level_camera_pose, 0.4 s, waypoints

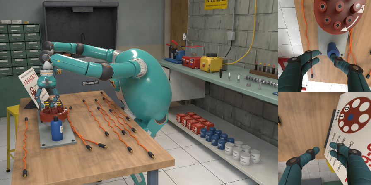R -657 411 2072, -10 99 10, -93 -5 -37, 26, tips 0 -22 146, 12 21 147, -12 21 147. L -462 410 1392, -3 99 -13, 95 7 31, 26, tips 0 22 145, 12 -21 147, -12 -21 147. Base. Camera 595, 0 25 97, 100 1 0
R336603768490599510407495463026t500500500i500500500m500500500 L384603598497599487595507531026t500500500i500500500m500500500 B500500500

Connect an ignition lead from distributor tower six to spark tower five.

B512565500
